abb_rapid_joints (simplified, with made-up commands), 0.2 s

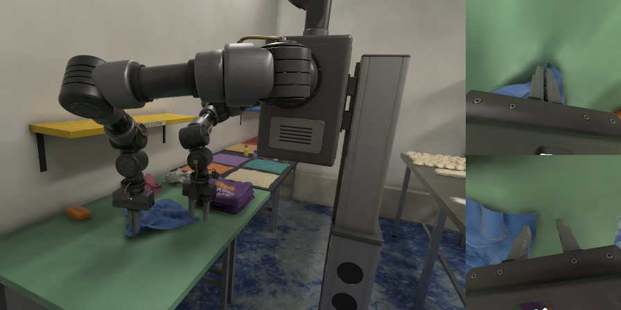R joints 75 -3 -112 97 -71 -17 100, 379 0 32, 0 0 -100, -100 0 0, 44. L joints 85 21 -122 93 -57 -6 87, 498 185 41, 0 0 -100, 97 25 0, 3. Torso joints 777. Base. Camera -48 778 467, 36 -90 -23, -92 -38 6
T_ROB_R: MoveAbsJ [75.2,-2.7,-111.6,97.2,-71.1,-17.2,99.6], v10, fine, tool0;
T_ROB_R: g_MoveTo 44.0;
T_ROB_L: MoveAbsJ [85.2,20.6,-121.8,93.5,-56.6,-6.2,86.8], v10, fine, tool0;
T_ROB_L: g_MoveTo 2.6;
Set_torso [777.3];
Set_base [0.0,0.0,0.0];

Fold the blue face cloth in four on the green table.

T_ROB_R: MoveAbsJ [74.7,-1.7,-111.3,96.5,-70.9,-17.9,101.8], v20, fine, tool0;
T_ROB_R: g_MoveTo 41.0;
T_ROB_L: MoveAbsJ [85.2,20.5,-121.8,93.4,-56.7,-6.1,86.8], v10, fine, tool0;
T_ROB_L: g_MoveTo 0.0;
